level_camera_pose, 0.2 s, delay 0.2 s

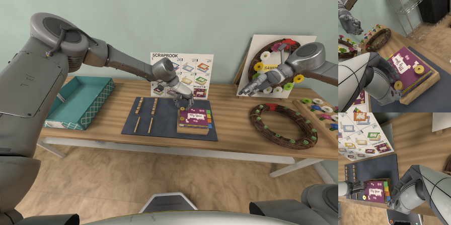R 347 334 428, -84 35 -43, 5 82 57, 5, tips 16 35 135, 17 66 135, 7 47 80, -11 44 71. L 75 457 451, -2 100 0, -98 -2 19, 27, tips 15 -29 134, 26 -72 136, 6 -72 135, -11 -44 67. Base. Head -3 48. Camera 570, 0 75 67, 100 0 0
R587583357416535457505582557005t500500500i500500500m500500500r500500500 L519614363498600500402498519027t500500500i500500500m500500500r500500500 B500500500 E500500

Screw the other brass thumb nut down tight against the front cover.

R587584357417535457505582557005 L519614362500600500424500435027t500501501m500501500r499500504
